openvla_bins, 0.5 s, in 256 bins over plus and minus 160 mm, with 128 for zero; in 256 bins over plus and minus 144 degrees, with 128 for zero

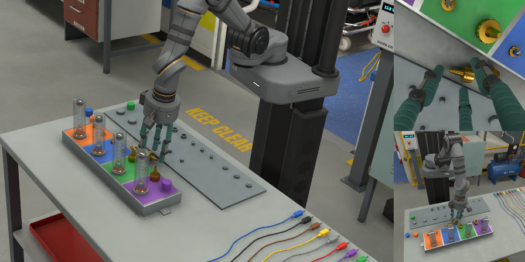R -130 64 1796, -19 81 56, -91 8 -41, 52. Base. Camera 990, 9 -86 -50

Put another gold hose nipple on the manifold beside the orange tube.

126 134 132 128 128 128 103 128 128 128
